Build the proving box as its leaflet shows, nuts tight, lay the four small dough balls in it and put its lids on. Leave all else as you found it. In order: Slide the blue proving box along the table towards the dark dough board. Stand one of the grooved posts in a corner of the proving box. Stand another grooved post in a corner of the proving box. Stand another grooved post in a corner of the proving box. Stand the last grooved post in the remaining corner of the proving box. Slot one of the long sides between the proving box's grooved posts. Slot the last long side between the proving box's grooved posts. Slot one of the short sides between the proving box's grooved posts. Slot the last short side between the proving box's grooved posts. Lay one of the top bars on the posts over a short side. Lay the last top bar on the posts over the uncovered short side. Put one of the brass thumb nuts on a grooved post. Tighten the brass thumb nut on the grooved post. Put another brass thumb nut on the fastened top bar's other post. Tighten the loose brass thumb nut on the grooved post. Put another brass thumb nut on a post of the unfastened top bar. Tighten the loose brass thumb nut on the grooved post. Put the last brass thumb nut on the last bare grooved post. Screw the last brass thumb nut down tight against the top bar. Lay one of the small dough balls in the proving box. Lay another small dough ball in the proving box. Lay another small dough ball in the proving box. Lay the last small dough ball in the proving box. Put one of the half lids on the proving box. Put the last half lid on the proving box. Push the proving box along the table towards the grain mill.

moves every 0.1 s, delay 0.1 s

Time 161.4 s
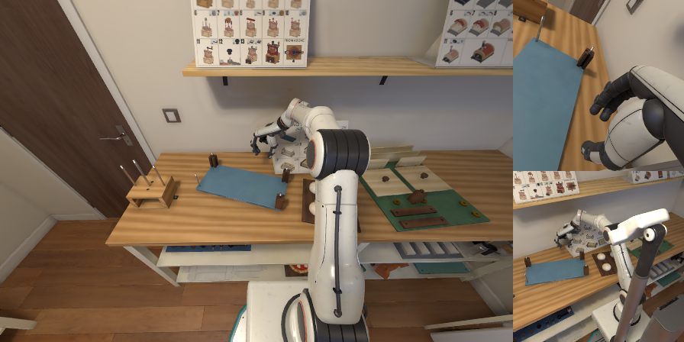C544 R514643431498600501415498553049t521532677i534601678m509601678r486557594l470555584e540554316 E500544

R566501481500525500500
R568501481500525499500
R567501482500525499500
R567501482499525498500
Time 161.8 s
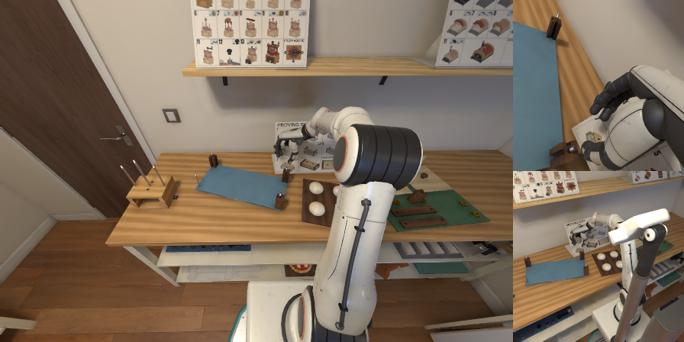C544 R542643423497600502441497581049t521532677i534601678m509601678r486557594l470555584e547545303 E500544

R566501482499525498500
R566501482500525498500
R567501482500525498500
R567501483499525499500
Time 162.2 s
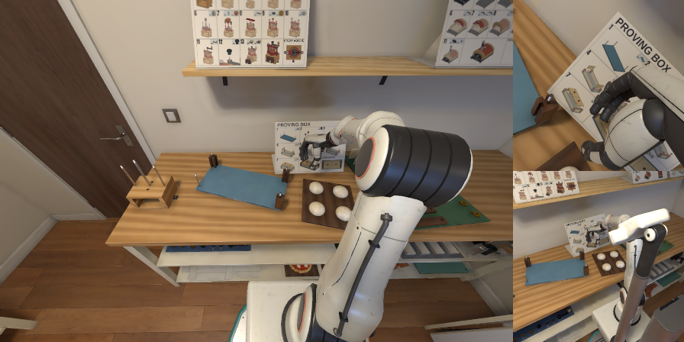C544 R571644415498600503476497597049t521532677i534601678m509601678r486557594l470555584e550541293 E500544

R567501483499526499500
R567501482499526498500
R567500482499525498500
R566500483499524498500
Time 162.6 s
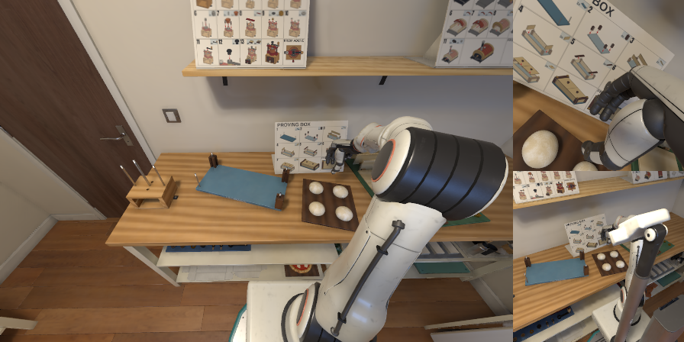C544 R600645407498600502514498599049t521532677i534601678m509601678r486557594l470555584e554540289 E500544

R567501483499525498500
R567501483499526498500
R567501483499526498500
R567501483499525497500
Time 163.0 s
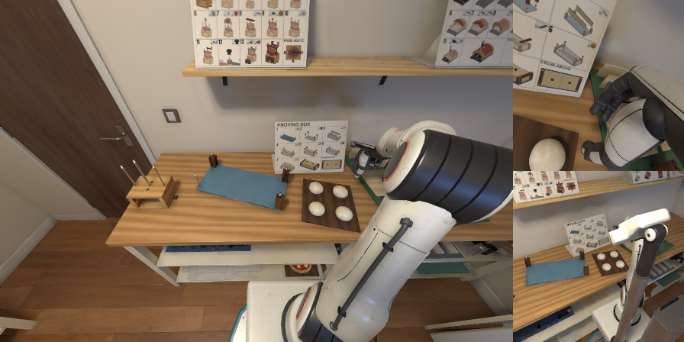C544 R628646399498600502550499587049t521532677i534601678m509601678r486557594l470555584e560542290 E500544

R568501483499526497500
R568500483499526497500
R568500482499526498500
R567500483499525498500
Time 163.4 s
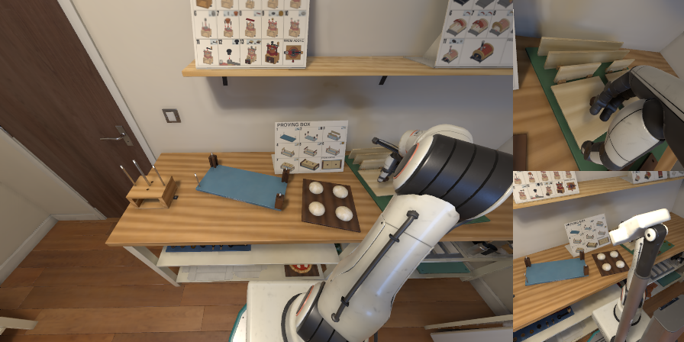C544 R657647391499600502579500562049t521532677i534601678m509601678r486557594l470555584e569547294 E500544

R567500483499525497500
R567501483499525497500
R561505484499524497500
R552510487499521497500
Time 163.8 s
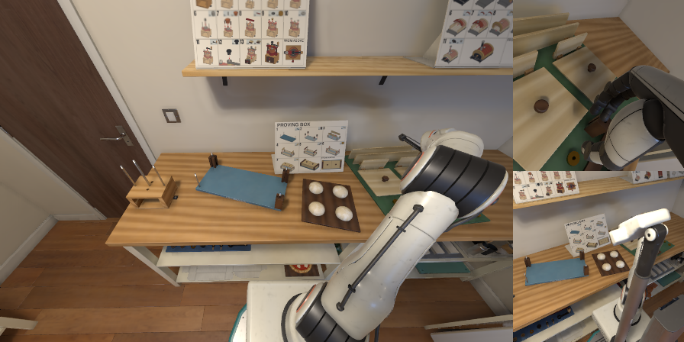C544 R686648383499600501596500529049t521532677i534601678m509601678r486557594l470555584e581557300 E500544

R532516493499513498500
R513519496499505498500
R501512499
hold
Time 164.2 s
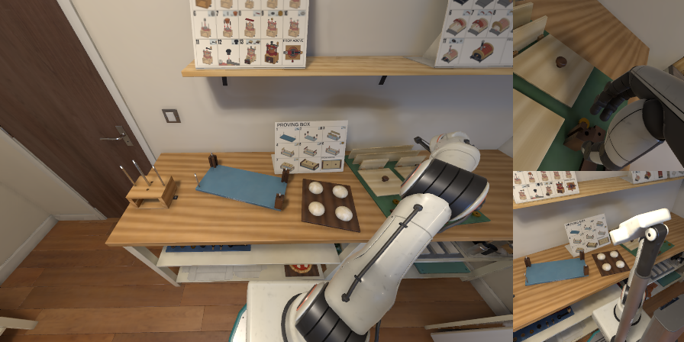C544 R700654378500600501600500509049t521532677i534601678m509601678r486557594l470555584e590568305 E500544

R499499501
hold
hold
hold
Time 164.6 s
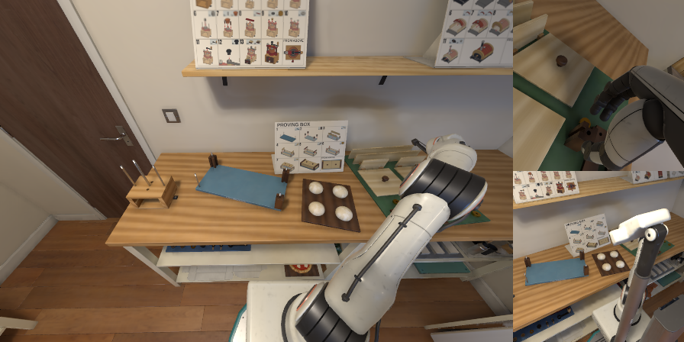C544 R701656379501600500600499509049t521532677i534601678m509601678r486557594l470555584e590568305 E500544

hold
R498498499
hold
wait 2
R498511500
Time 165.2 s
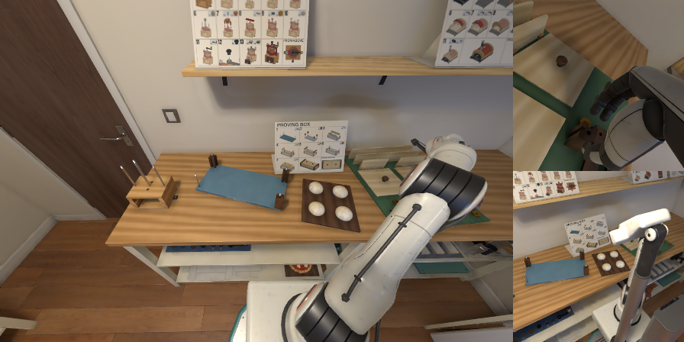C544 R700655379501600500600499509049t521532677i534601678m509601678r486557594l470555584e590568305 E500544

R497522500
R497525500
R499518499
R499509499
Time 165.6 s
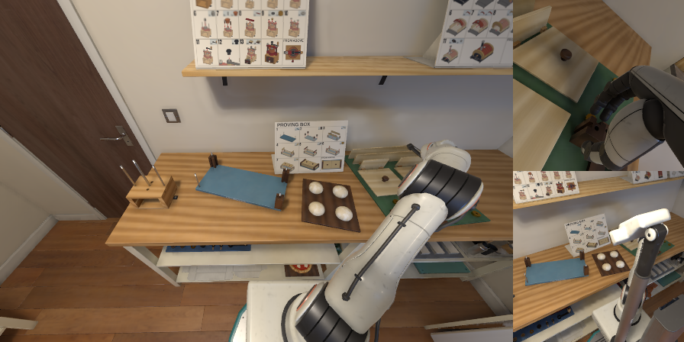C544 R700663379501600500600499509049t521532677i534601678m509601678r486557594l470555584e591570306 E500544

hold
R499498499
Rt500504500i500496500m500497500
Rt500506500i500494500m500495500
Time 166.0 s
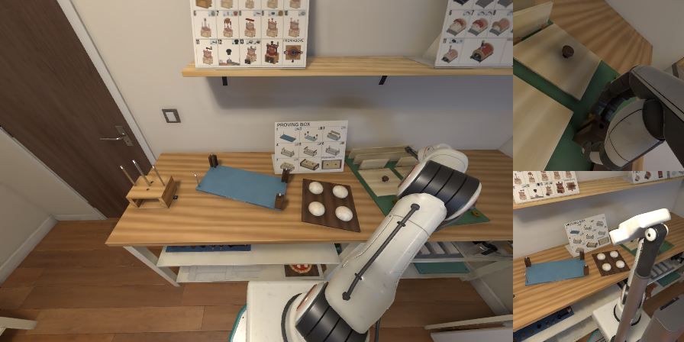C544 R700666379501600500600499509048t521532677i534601678m509601678r486557594l470555584e591570307 E500544

Ri500494500
Rt500505500i500494500m500495500
Rt500504500i500494500m500495500
Rt500504500i500494500m500495500
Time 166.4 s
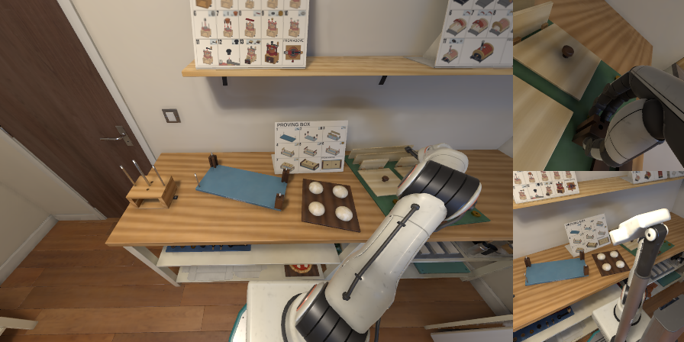C544 R700666379501600500600499509035t521538677i534593678m509595678r486557594l470555584e591570307 E500544

Rt500505499i499496499m500498499
Rt502519495i498491497m500493497r500500497l500501497
Rt503531490i498486495m500488495r500500496l501500496
Rt504534488i498484494m499486494r500500496l501501496
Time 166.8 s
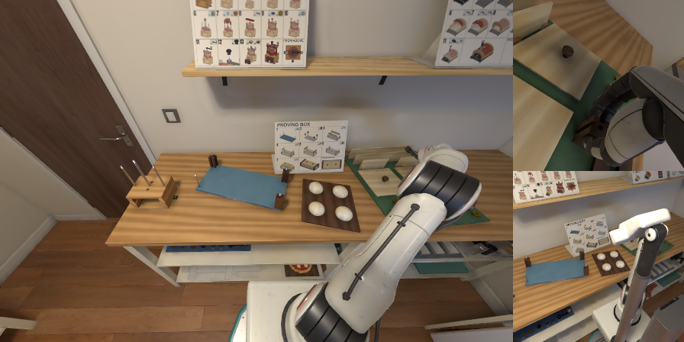C544 R700666379501600500600499509031t521540677i534591678m509593678r486557592l470556583e591570307 E500544

Rt503533489i497482494m499484494r500500496l501501496
Rr500500496
Rr500501496l500501497
Rr500501496l500501497
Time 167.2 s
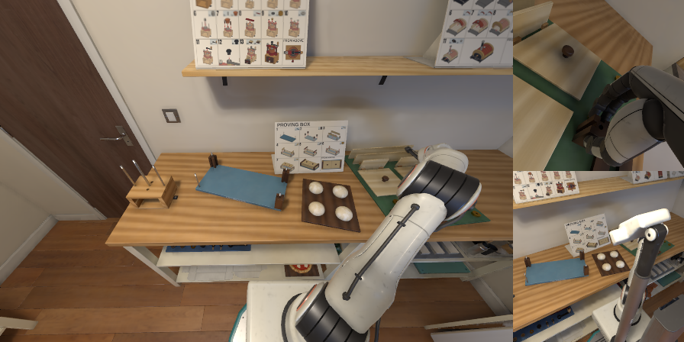C544 R700666379501600500600499509030t521541676i533591678m509593677r486557588l470557578e591570307 E500544

hold
R499497499r499501496l500501497
R499487499
R497475497
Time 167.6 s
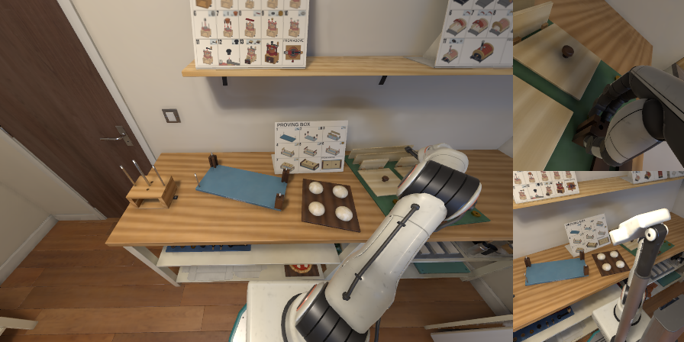C544 R700665379501600500600499509030t521541676i533591678m509593677r486558582l469558574e591570307 E500544

R488465489r500502498l500501498
R479463481
R475464478
R476470480500500500500i498482495r499502499
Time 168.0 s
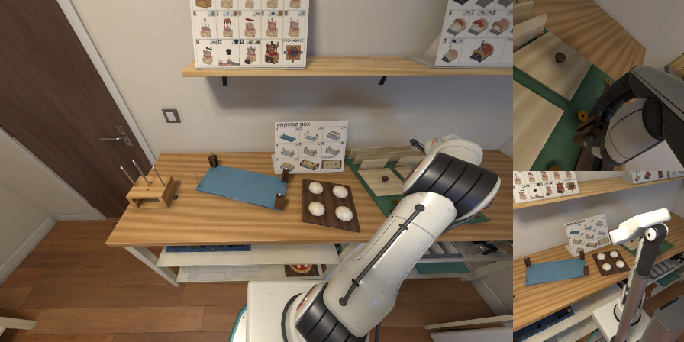C544 R694651374502600501600498509030t521541676i533591678m509593677r486560580l469559572e585561302 E500544

R482479485
R488486490
R494494495
hold
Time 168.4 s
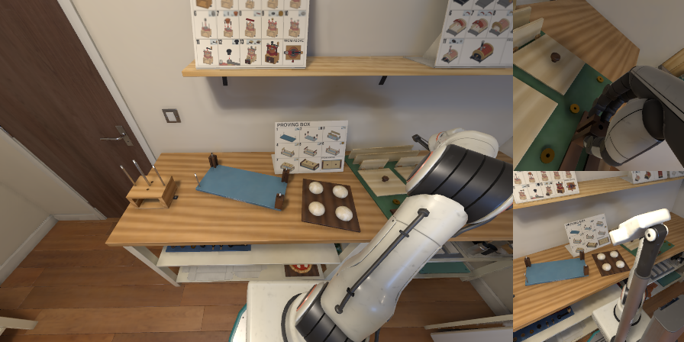C544 R688643369503600501600497509030t521541676i534591678m509593677r485561580l469560572e578552295 E500544

R499499499
hold
hold
hold
hold
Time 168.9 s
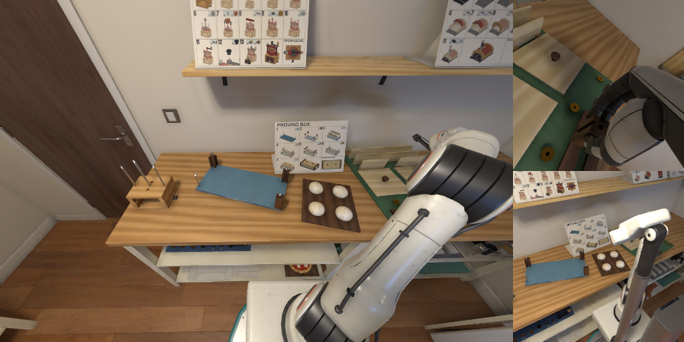C544 R687643369502600500600498509030t521541676i534591678m509593677r485561580l469560572e578552295 E500544

R498499499
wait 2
R499499499
hold
B500503500
B500511500
B500524500
